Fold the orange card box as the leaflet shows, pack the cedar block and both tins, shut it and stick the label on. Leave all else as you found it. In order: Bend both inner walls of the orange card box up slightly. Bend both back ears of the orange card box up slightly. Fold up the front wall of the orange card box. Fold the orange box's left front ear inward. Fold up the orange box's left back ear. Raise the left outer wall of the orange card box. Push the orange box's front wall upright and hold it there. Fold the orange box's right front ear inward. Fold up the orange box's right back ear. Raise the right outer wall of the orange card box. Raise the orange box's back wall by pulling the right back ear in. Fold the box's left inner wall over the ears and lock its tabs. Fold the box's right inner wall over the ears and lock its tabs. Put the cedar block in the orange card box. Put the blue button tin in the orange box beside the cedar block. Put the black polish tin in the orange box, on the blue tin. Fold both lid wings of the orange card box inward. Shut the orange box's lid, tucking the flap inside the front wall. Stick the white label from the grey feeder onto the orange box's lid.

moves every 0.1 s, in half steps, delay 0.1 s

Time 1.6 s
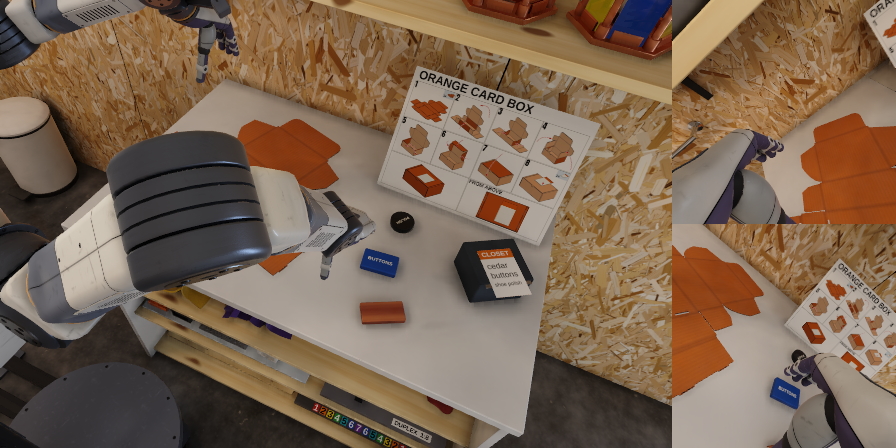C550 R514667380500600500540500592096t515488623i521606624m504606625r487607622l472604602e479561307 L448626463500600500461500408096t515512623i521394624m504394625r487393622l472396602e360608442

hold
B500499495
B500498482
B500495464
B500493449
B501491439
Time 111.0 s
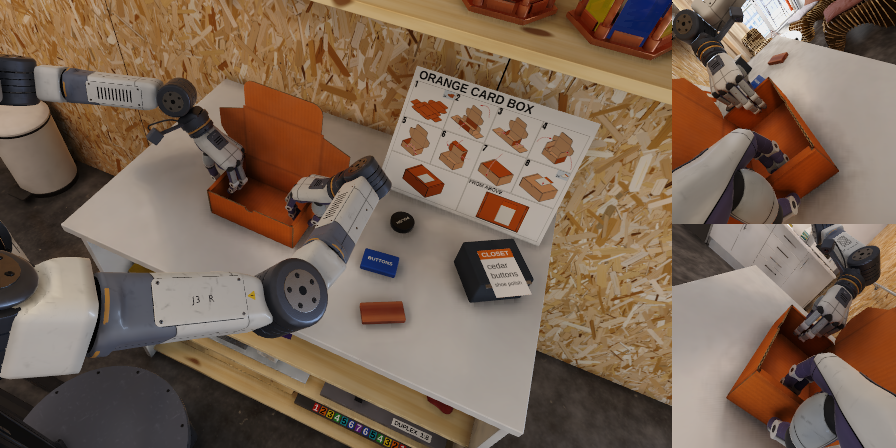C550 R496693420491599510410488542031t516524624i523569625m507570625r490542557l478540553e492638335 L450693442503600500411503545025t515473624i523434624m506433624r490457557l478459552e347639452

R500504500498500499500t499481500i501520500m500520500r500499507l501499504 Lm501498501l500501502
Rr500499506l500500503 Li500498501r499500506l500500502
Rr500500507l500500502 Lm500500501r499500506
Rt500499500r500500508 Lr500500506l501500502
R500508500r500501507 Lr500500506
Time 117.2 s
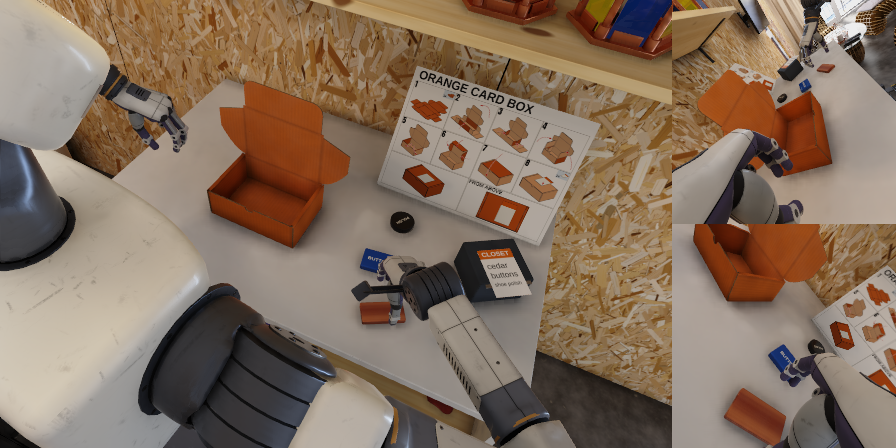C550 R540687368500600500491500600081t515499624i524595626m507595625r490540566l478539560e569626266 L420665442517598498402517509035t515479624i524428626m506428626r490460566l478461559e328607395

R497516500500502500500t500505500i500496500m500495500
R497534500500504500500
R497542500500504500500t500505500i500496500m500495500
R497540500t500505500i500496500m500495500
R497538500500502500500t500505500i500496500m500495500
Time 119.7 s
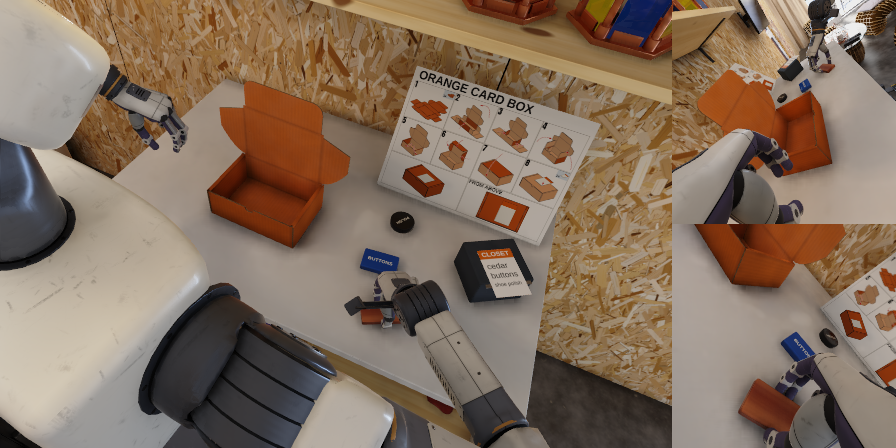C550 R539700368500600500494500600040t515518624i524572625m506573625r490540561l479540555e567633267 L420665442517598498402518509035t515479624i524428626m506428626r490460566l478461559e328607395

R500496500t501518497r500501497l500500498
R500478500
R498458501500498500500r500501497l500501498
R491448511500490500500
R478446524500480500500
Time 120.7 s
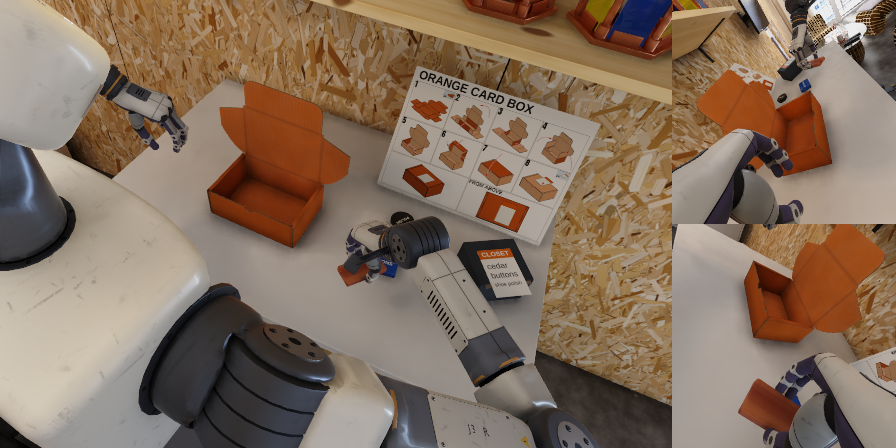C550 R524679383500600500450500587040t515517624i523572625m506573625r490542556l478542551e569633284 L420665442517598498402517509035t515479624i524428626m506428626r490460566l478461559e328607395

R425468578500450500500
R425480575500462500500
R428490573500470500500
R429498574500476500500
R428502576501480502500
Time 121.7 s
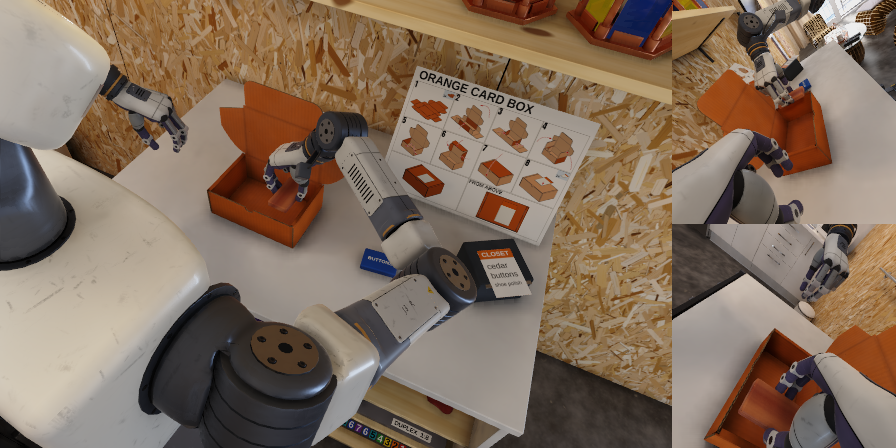C550 R485674424500600500411500545040t515517624i523572625m506573625r490542556l478542551e545636341 L420665442517598498402517509035t515479624i524428626m506428626r490460566l478461559e328607395

R486500515501496502500
hold
hold
hold
hold
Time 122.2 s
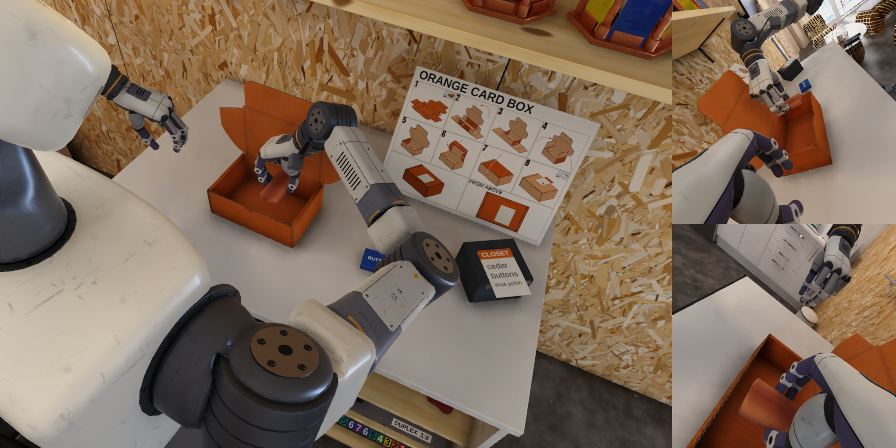C550 R481674427500600500409500542040t515517624i523572625m506573625r490542556l478542551e540635347 L420665442517598498402517509035t515479624i524428626m506428626r490460566l478461559e328607395

R501530504
R504560505
R504574505
R504572505
R502566506
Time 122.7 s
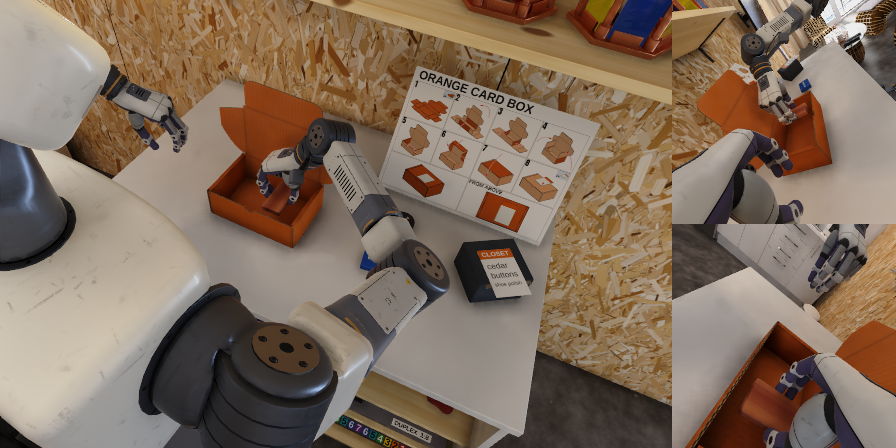C550 R482686428500600500409500542040t515517624i523572625m506573625r490542556l478542551e537639346 L420665442517598498402517509035t515479624i524428626m506428626r490460566l478461559e328607395

R501558504
R501546502502502499500
R500534500
R500518500
Rt500518497r499501500
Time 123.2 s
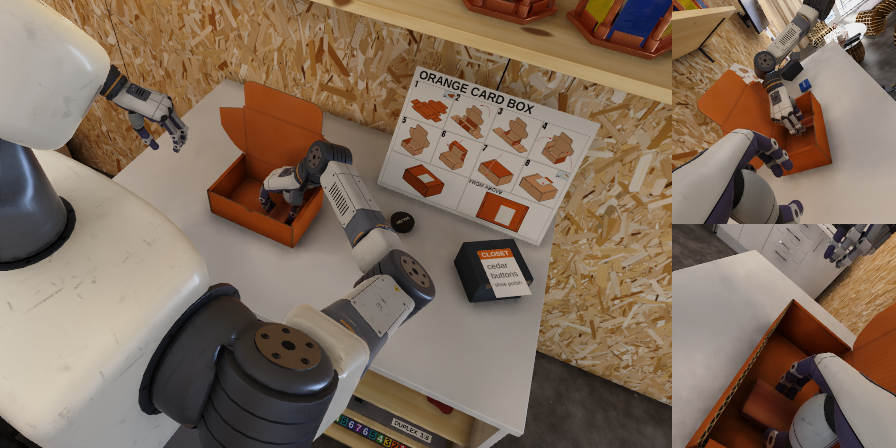C550 R482699429500600500410500543040t515517624i523572625m506573625r490542556l478542551e533644345 L420665442517598498402518509035t515479624i524428626m506428626r490460566l478461559e328607395

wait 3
R500500500t500514498i499493499m500493498
R500498500t500505500i500498500m500498500
R500496500t500499500i500501500m500501500
R500492500t500497500i500503500m500503500
R496478501t500495500i500505500m500505500
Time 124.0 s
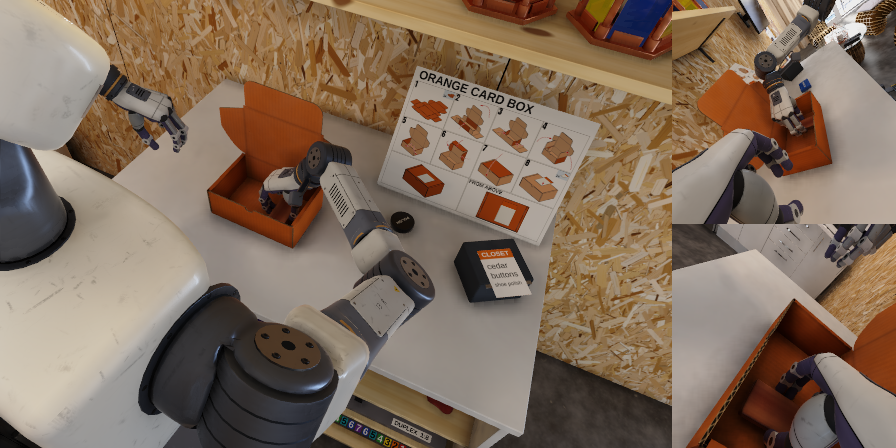C550 R482698429500600500410500543043t514516625i523573626m506574625r489543556l478542551e533645345 L420665442517598498402518509035t515479624i524428626m506428626r490460566l478461559e328607395

R493460501t500484500i500517500m500517500r500498503l501498503
R484442500t501480500i500523500m500523500r501497504l500499503e512474511
R475428498t501486500i500517500m500517500r500498506l501498505
R478420493i500508499l500499503
R490416488498502501500r500500502l500500503
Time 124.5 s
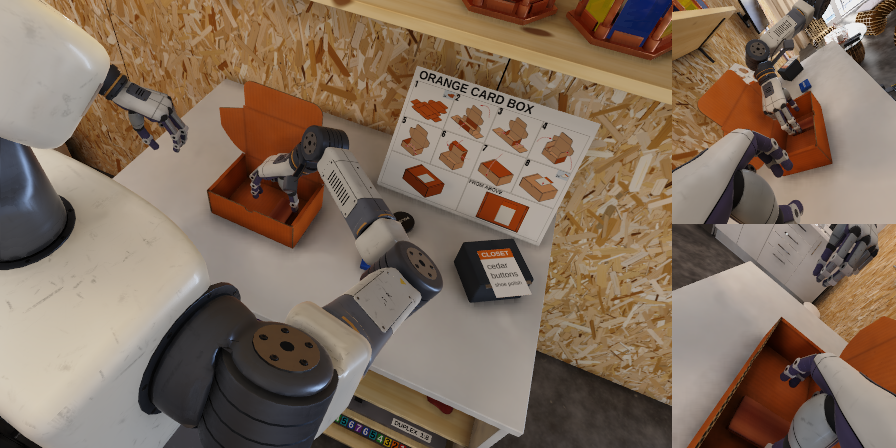C550 R479686429500600501410500543086t515496625i523596626m506596626r490540560l478540555e535640347 L420665442517598498402518509035t515479624i524428626m506428626r490460566l478461559e328606395

R522432476498510501500r500500502l500500502
R552458463500518500500r500500502
R583482452500524500500r500500502l501500501
R602496444498530501500r500500502l501500501
R608502441498534501500e575500406
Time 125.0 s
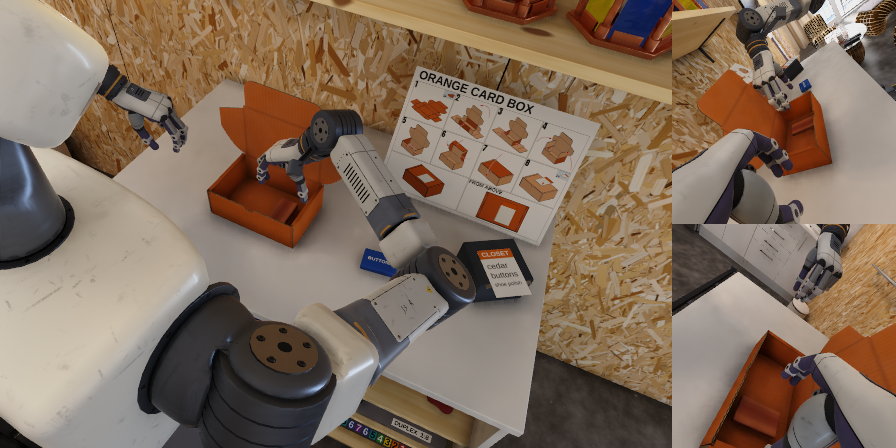C550 R487672421500600501415500553088t515495625i524598625m506598626r490540564l478540558e547637339 L420665442518598498402518509035t515479624i524428626m506428626r490460566l478461559e328607395

R605502444500536500500
R594504450499544498500l500499501
R584504459499554498500
R566502469500560500500
R550502478500564500500
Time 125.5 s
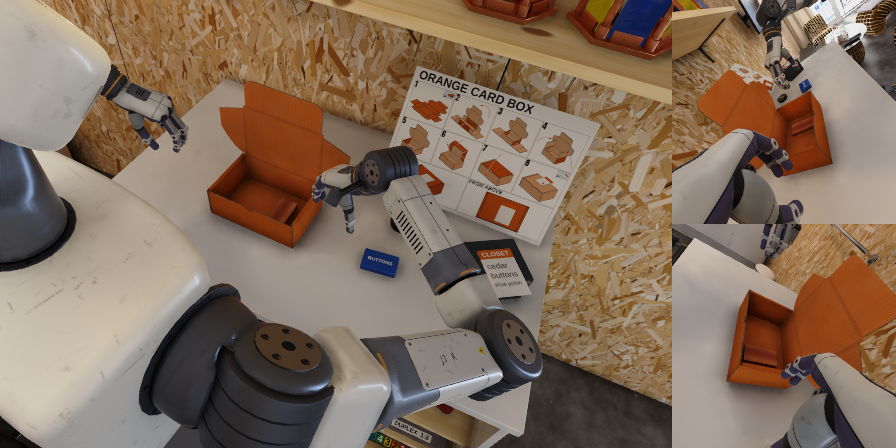C550 R516672406500600500447500585088t515495625i524598625m506598626r490540566l478539560e564636311 L420665442518598498402518509035t515479624i524428626m506428626r490460566l478461559e328607395

R541502486500568500500
R536504490500570500500
R535508491500566500500
R535516488500558500500
R541532486498544501500
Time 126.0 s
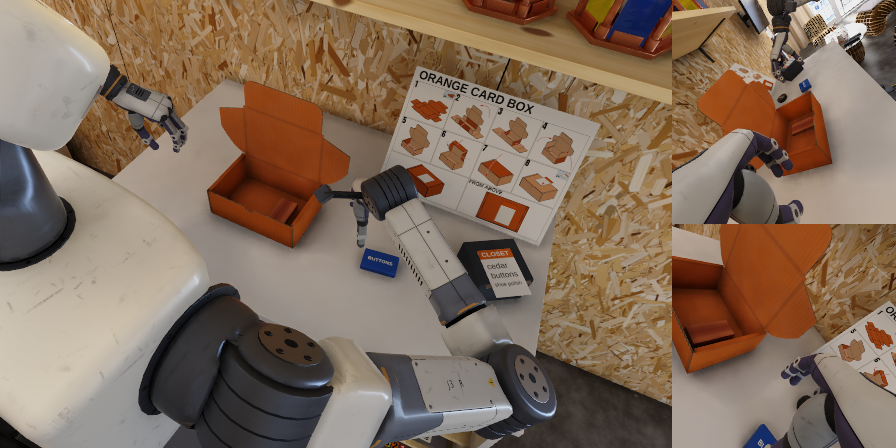C550 R526673403500600501500499600088t515495625i524598625m506598626r490540566l478539560e564639306 L420665442518598498402518509035t515479624i524428626m506428626r490460566l478461559e328607395

R551548485497532500500
R555560484499518498500
R551562485
R532540491
hold
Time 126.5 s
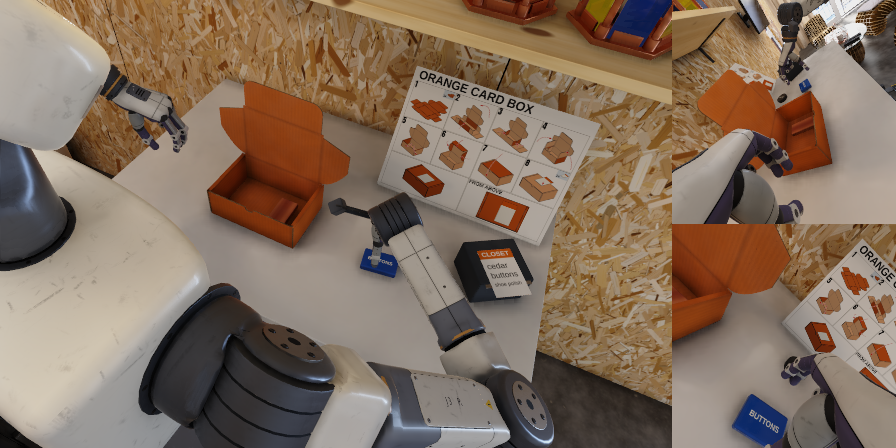C550 R539687398500600499526501597088t515495625i524598625m506598626r490540566l478539560e563643297 L420665442517598498402518509035t515479624i524428626m506428626r490460566l478461559e328607395

R500500500
hold
R500504500500502500500t500503500i500494501m500496500
R500524500500510500500
R500546500500514500500t500503500i500495500m500496500e487518500
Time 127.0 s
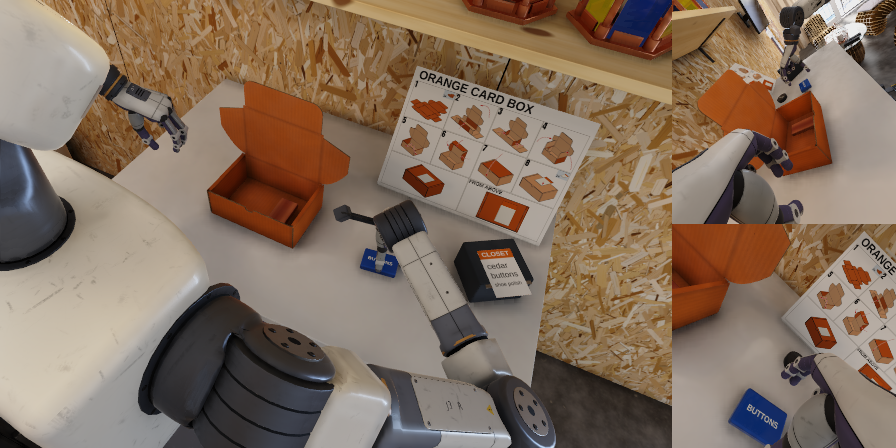C550 R540688398500600500526500597086t515496625i524597625m506597626r490540566l478539560e563643297 L420665442517598498402518509035t515479624i524428626m506428626r490460566l478461559e328607395

R499556498500512500500t500503500i500497500m500495500e486518499
R500550500i500497500
R497532500t500502500i500496500m500495500
R500510500t500502500m500495500
Ri500497500m500495500
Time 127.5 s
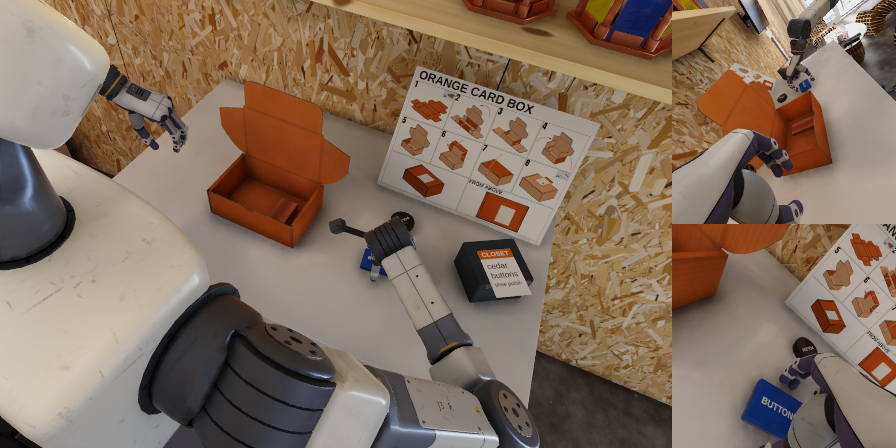C550 R540700398500600500533500594073t515501625i523588626m506589626r490540566l478539560e560648297 L420665442517598498402518509035t515479624i524428626m506428626r490460566l478461559e328607395

Rt499502500i500496500m500495500
Rm500495500
Rt500502500i500496500m500495500
Ri500496500m500495500
Ri500496500m500495500
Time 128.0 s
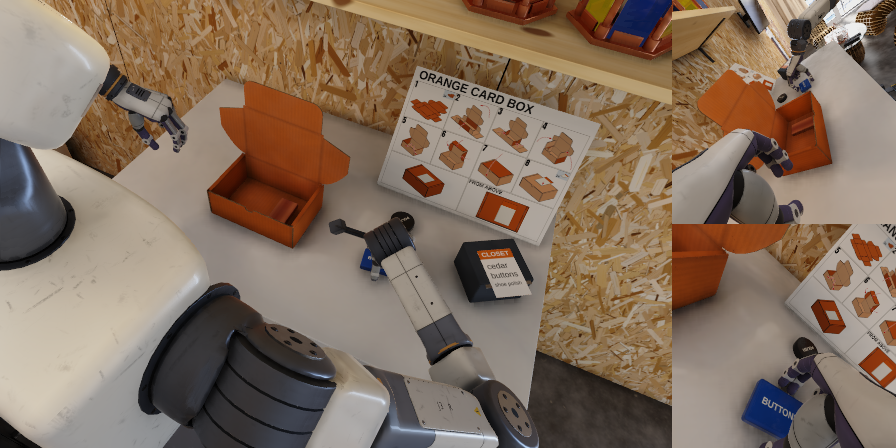C550 R540699398500600500533500594064t515504625i523584626m506581626r490540566l478539560e560648297 L420665442517598498402518509035t515479624i524428626m506428626r490460566l478461559e328607395

Rt500502500i500496500m500494500
Ri500495500m500494500
Rt500502500i500495500m500494500
Ri500494500m500494500
Rt500502500i500494500m500494500
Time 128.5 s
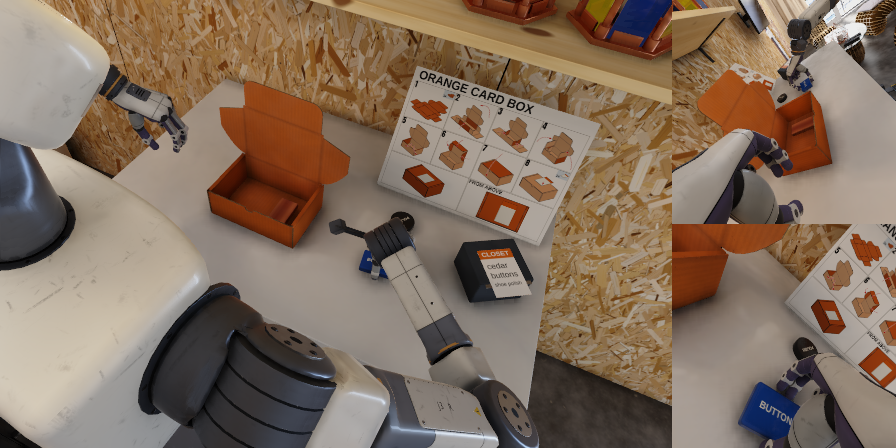C550 R540699398500600500533500594054t515506625i523577626m506573626r490540566l478539560e560648297 L420665442517598498402518509035t515479624i524428626m506428626r490460566l478461559e328607395

Rt500498499i500494499m500499499
Ri500494499
Ri500495500
Ri500499500
Rt500510501m500497500l501500499
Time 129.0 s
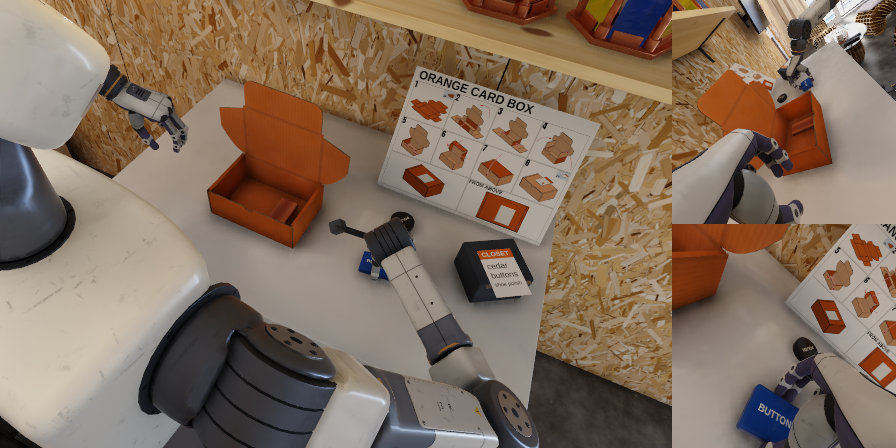C550 R540699398500600500533500594051t515503624i523568625m506571625r490540566l478539560e560648297 L420665442517598498402518509035t515479624i524428626m506428626r490460566l478461559e328607395

Rt501518500i500497499m500494499r500500497l501500497
Rt501521499i499493498m500492498
Rt501518499i499491498m500491497r500500497l501500497
Rt500519499i499489498m500489497r500500497l501501497
hold
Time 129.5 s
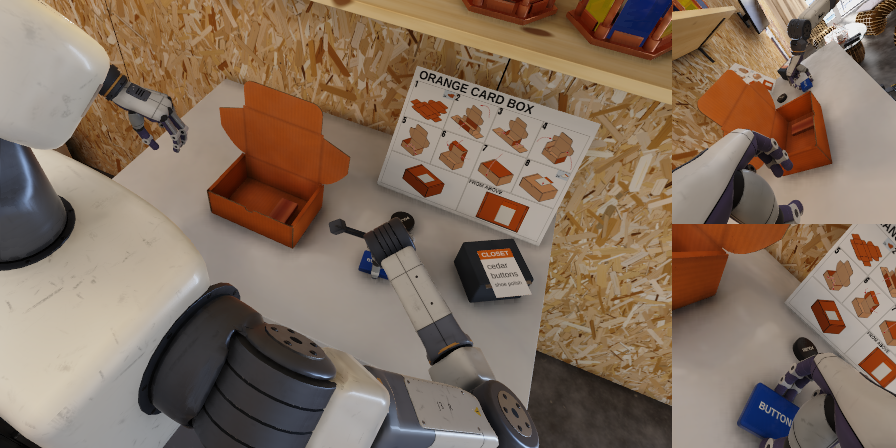C550 R540699398500600500533500594047t515508625i524569625m506570625r490540563l479539557e560648297 L420665442517598498402518509035t515479624i524428626m506428626r490460566l478461559e328607395

Ri499490498m500490497r500500497l500500498
Rt501520498r500501497l500500498
hold
hold
R500478500r500501498l500501498
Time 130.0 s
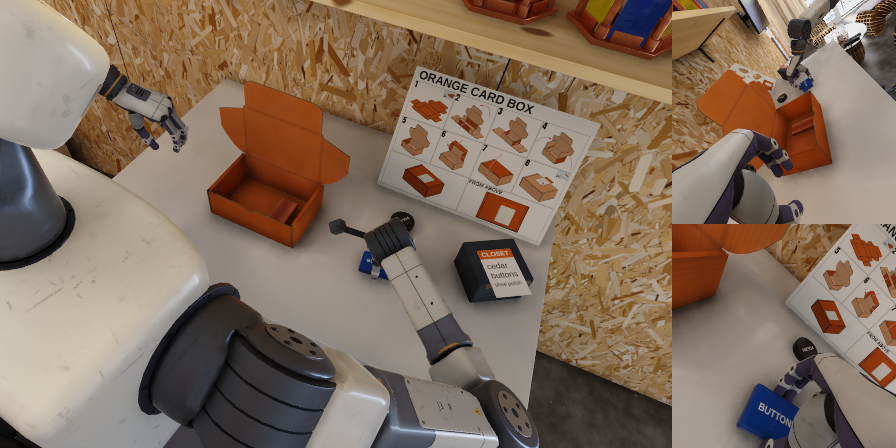C550 R540699398500600500533500594047t515507624i524568626m507569625r490540558l479540553e560648297 L420665442517598498402518509035t515479624i524428626m506428626r490460566l478461559e328607395

R498456501500498500500
R488444505500488500500
R474448509500474500500r499501499l500501499
R456450514500454500500
R442454518500438500500
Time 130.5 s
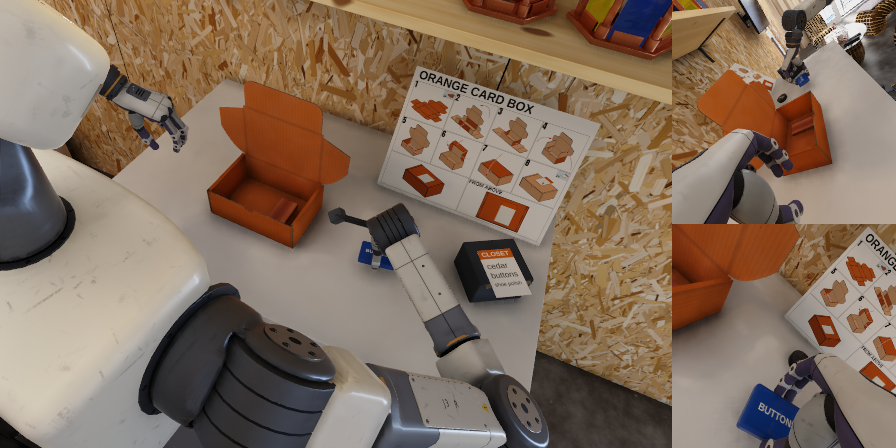C550 R537689399500600500524500597047t515507624i524568626m507569625r490541556l478541551e562644298 L420665442517598498402518509035t515479624i524428626m506428626r490460566l478461559e328607395

R432456522500430500500
R429458525498428501500
R430460526498432501500
R430464529501436502500
R422472533501442502500
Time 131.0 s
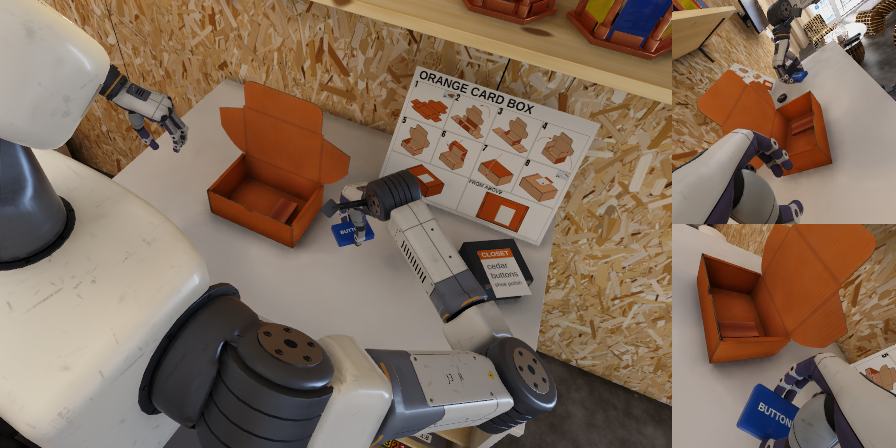C550 R520678405501600500464501593047t515507624i524568626m507569625r490542556l478541551e564637309 L420665442517598498402517509035t515479624i524428626m506428626r490460566l478461559e328607395

R416480538500448500500t502520499r500501500
R412488545500456500500
R407494551500464500500e451494587
R407500554500472500500
R405502555500476500500
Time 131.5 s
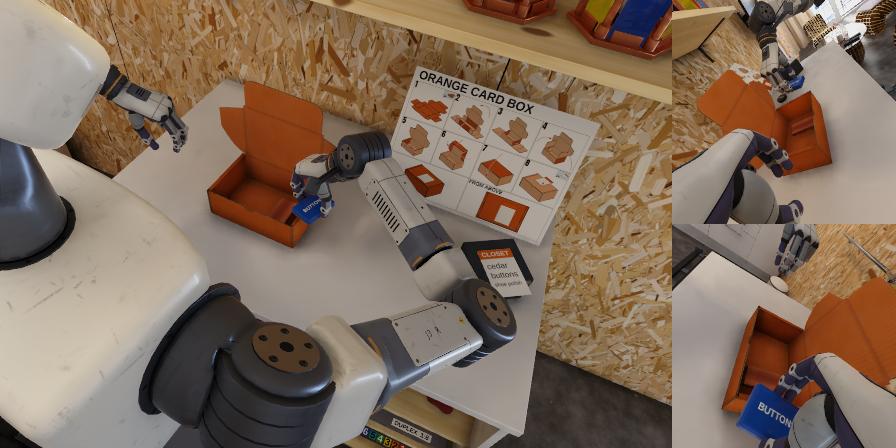C550 R497673416500600500426500568047t516507625i524568626m507569625r490543556l478541551e555636331 L420665442517598498402517509035t515479624i524428626m506428626r490460566l478461559e328607395

R404502554500476500500
R405502555501474502500
R405504555501474502500
R411504550500478500500
R445500531500486500500
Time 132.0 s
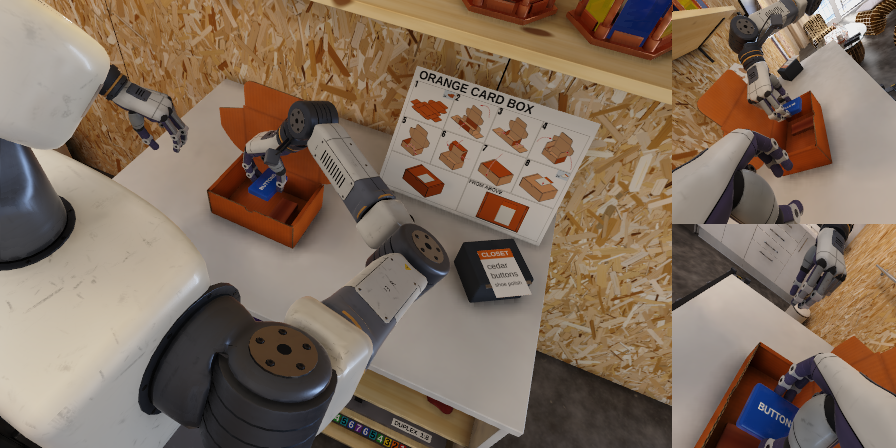C550 R471674431500600500412500548047t516507625i524568626m507569625r490543556l478541551e534634352 L420665442517598498402517509035t515479624i524428626m506428626r490460566l478461559e328607395

R481498511
hold
hold
hold
hold
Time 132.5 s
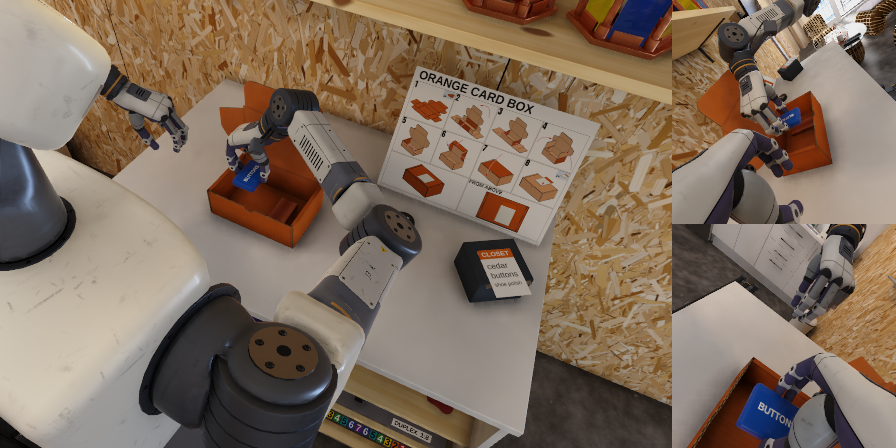C550 R464674435500600500410500543047t516507625i524568626m507569625r490543556l478541551e527632357 L420665442517598498402517509035t515479624i524428626m506428626r490460566l478461559e328607395

R503530503
R505560506
R504574505
R502570506e489512499
R501566504e495498504
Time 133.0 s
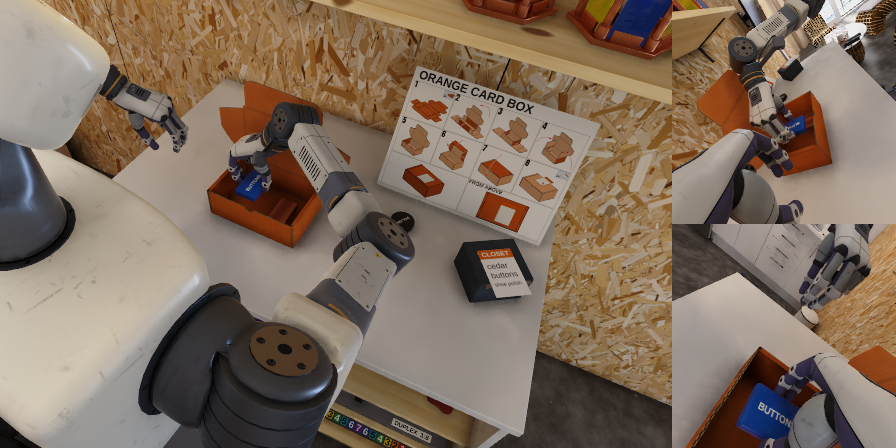C550 R465686436500600499410500543047t516507625i524568626m507569625r490543556l478541551e524637356 L420665442517598498402517509035t515479624i524428626m506428626r490460566l478461559e328607395

R501558504e497492505
R501546502e497492505
R501532502e498492504
R500518500e498496501
R500506500
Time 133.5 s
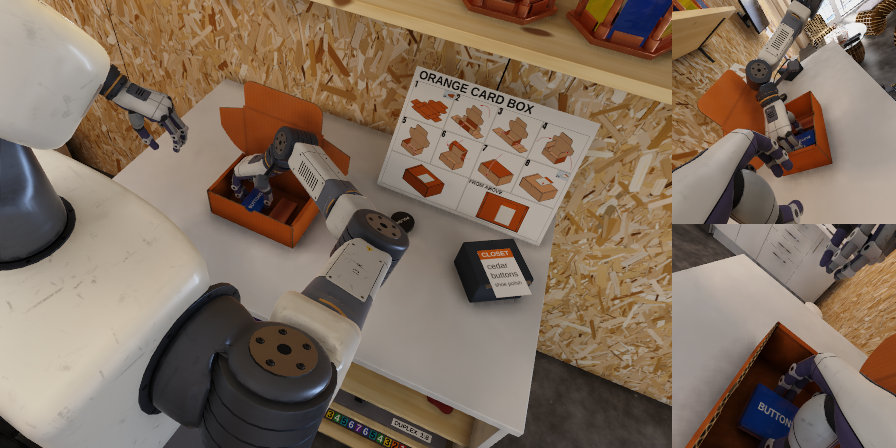C550 R465698437500600500410500543047t516507625i524568626m507569625r490543556l478541551e523635357 L420665442517598498402518509035t515479624i524428626m506428626r490460566l478461559e328607395

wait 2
R500500500t501510500i499496499m500496499
Rt500501500i500500501m500499500
R500498500t500498500i500502500m500502500
R500494500t500496500i500504500m500504500
R503478497t500491499i500514499m500515499r500499502l500499501
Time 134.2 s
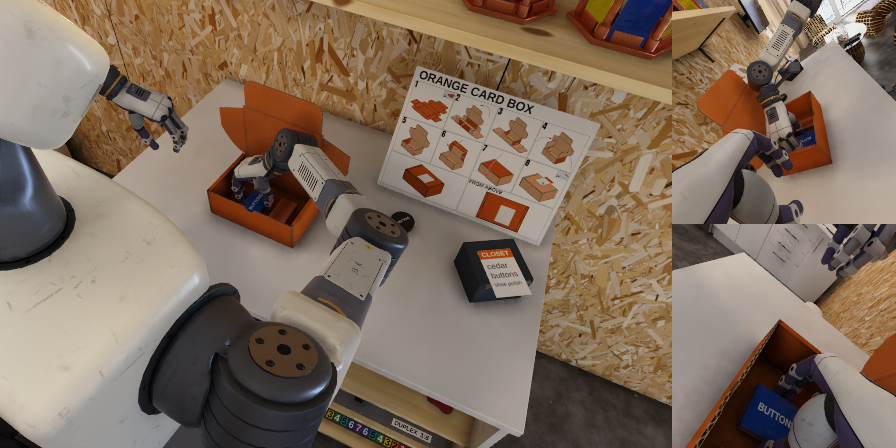C550 R465698437500600500410500543053t516504625i524571626m507571626r490543556l478541551e523635357 L420665442517598498402518509035t515479624i524428626m506428626r490460566l478461559e328607395

R506460495t500483498i500529499m500524500r500499504l501498505
R512444487i500526500m500525500l500499504
R517432480t499494500m500517500r500499506l500499503
R517422477t499503501l501499504e549462492
R517420474i500501500r500499505l501499504
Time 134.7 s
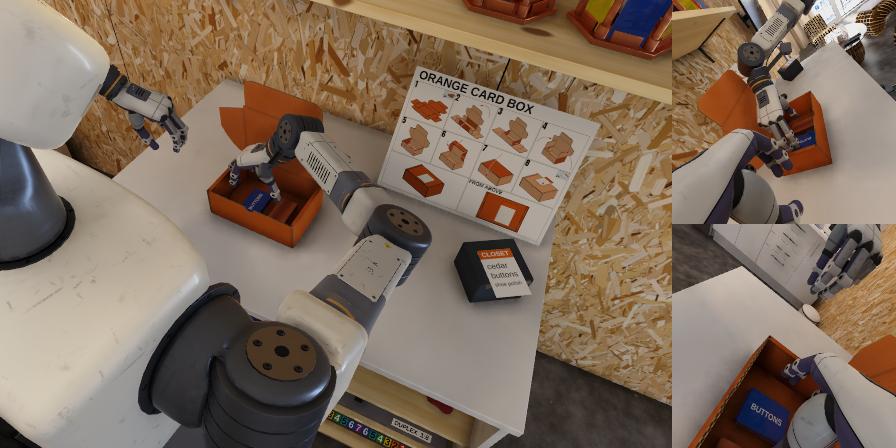C550 R468685434500600500410500543096t515488623i524601626m507600626r490541562l478539555e530631356 L420665442518598498402518509035t515479624i524428626m506428626r490460566l478461559e328607395

R534432468500502500500r500500502l501500503
R554450461500506500500r500500502
R581474454500510500500l500500501
R599494446498512501500e579494429
R606504443498514501500
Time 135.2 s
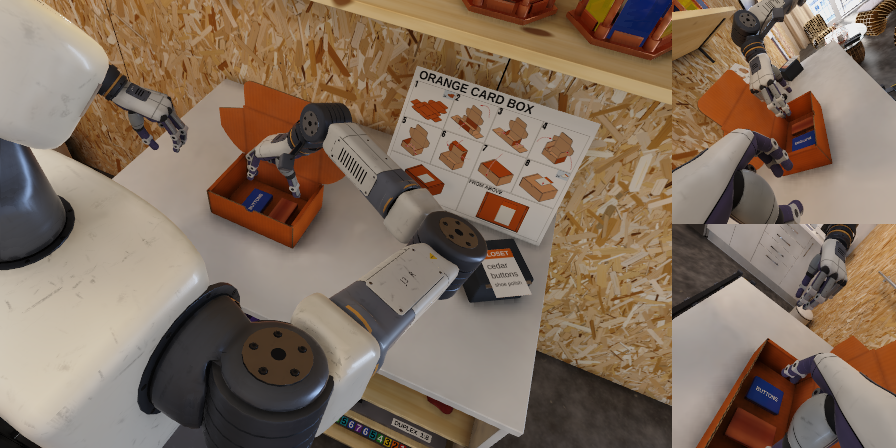C550 R482671424500600501412500548095t515492624i524602626m507601626r490540566l479539559e547624348 L420665442518598498402518509035t515479624i524428626m506428626r490460566l478461559e328607395

R608504444499514498500
R607502450499516498500
R605502459498520501500
R605502481498526501500e539490435
R606502504500532500500e527486455
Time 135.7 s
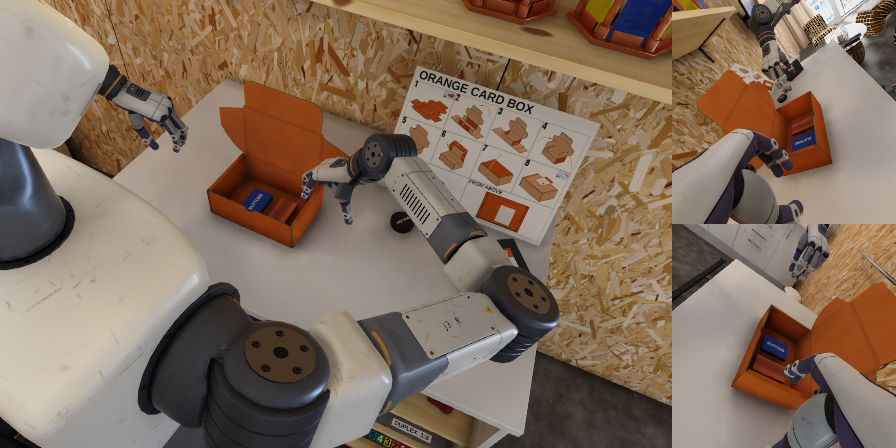C550 R514672410500600500423500564095t515492624i524602626m507601626r490540566l478539560e566623322 L420665442518598498402518509035t515479624i524428626m506428626r490460566l478461559e328607395

R604502529499540498500e514488477
R604504545499546498500e505492493
R597512551500542500500e498496507
R589524548500534500500
R573538542502520499500
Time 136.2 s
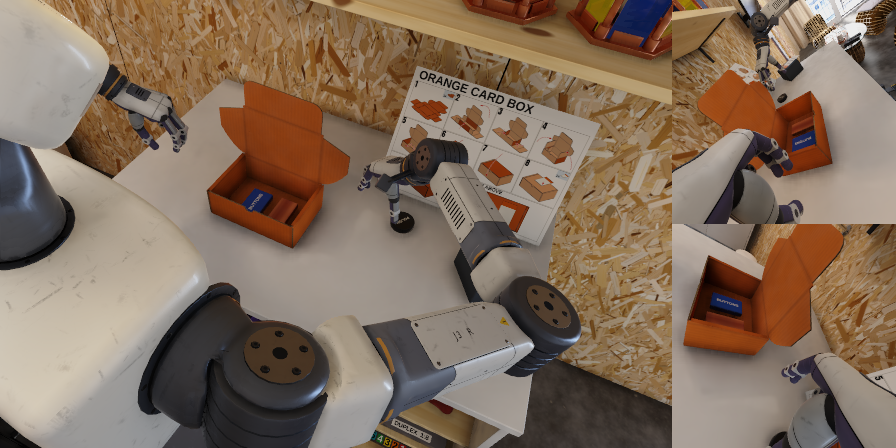C550 R538674420499600500448500586095t515492624i524602626m507601626r490540566l478539560e568621320 L420665442517598498402518509035t515479624i524428626m506428626r490460566l478461559e328607395

R563548536502510499500
R557558533
R549556529
R528536518
R511512506
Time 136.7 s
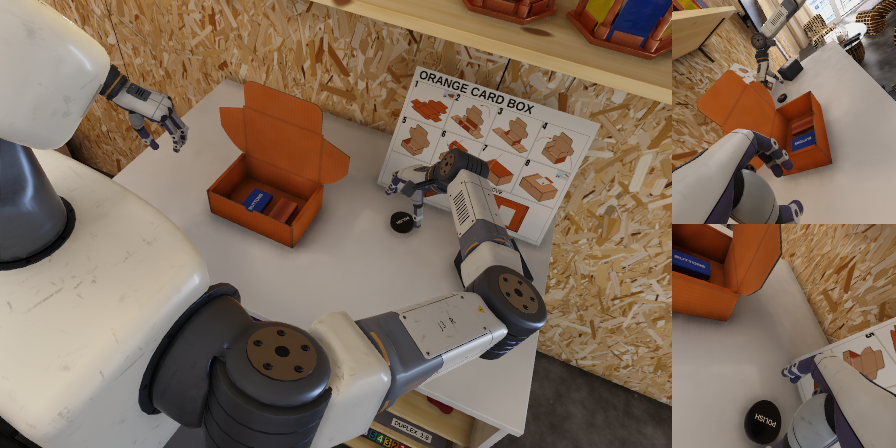C550 R554687428499600500455500589095t515492624i524602626m507601626r490540566l478539560e562626327 L420665442517598498402517509035t515479624i524428626m506428626r490460566l478461559e328607395

hold
hold
hold
R500524500t500506500i500498500m500496500
R500548500
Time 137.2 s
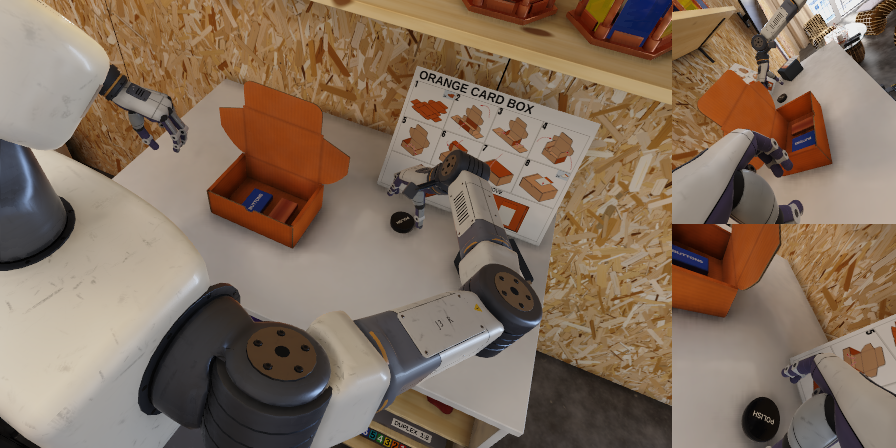C550 R555688429500600500455500589094t515492624i524601626m507601626r490540566l478539560e561627328 L420665442517598498402518509035t515479624i524428626m506428626r490460566l478461559e328607395

R498558501t500505500i500497500m500496500
R500550503500502500500t500505500i500497500m500495500
R500532500t500505500i500497500
Rt500505500i500497499m500495500
R500500500t500505500i500497499m500495500
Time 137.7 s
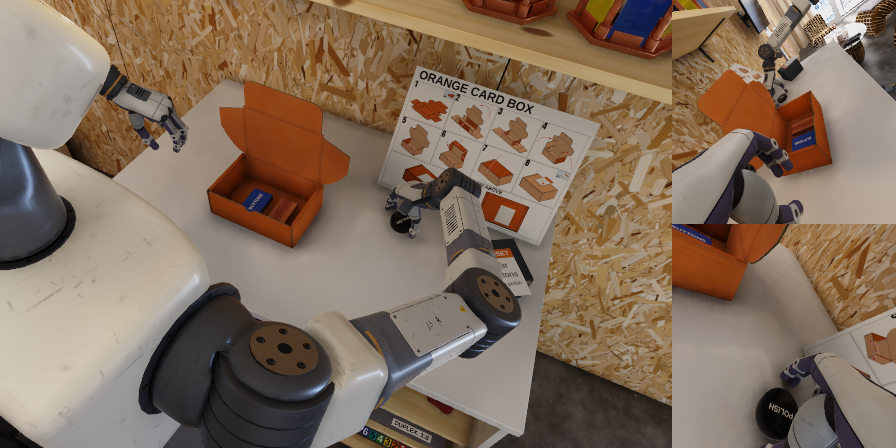C550 R555700429500600500455500589078t515502624i524596626m507594625r490540566l478539560e557632330 L420665442517598498402518509035t515479624i524428626m506428626r490460566l478461559e328607395

Rt500505500i500497500m500495500
Rt500505500i500494500m500495500
Rt500505500m500495500
Rt500504500i500495500m500495500
Rt500504500i500495500m500495500
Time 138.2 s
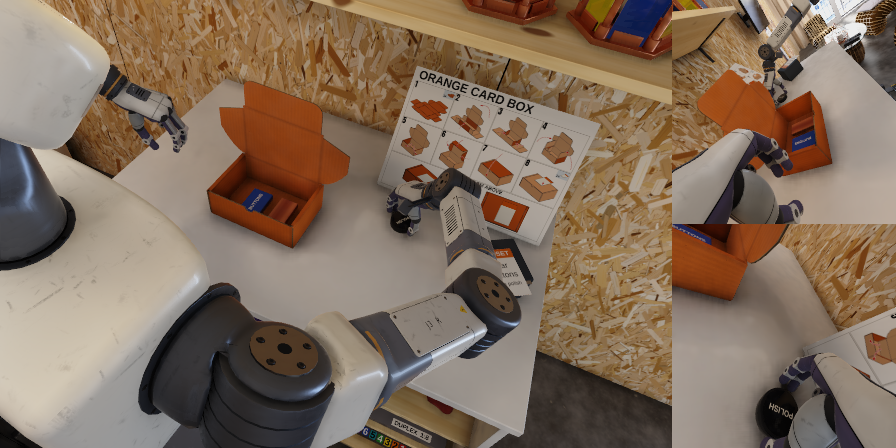C550 R555700429500600500455500589062t515510624i524588625m507585625r490540566l478539560e557633330 L420665442517598498402518509035t515479624i524428626m506428626r490460566l478461559e328607395

Rt500504500i500495500m500495500
Rt500504500i500495500m500495500
Rt500504500i500495500m500495500
Rt500499500i500495500m500500499
Ri500495500
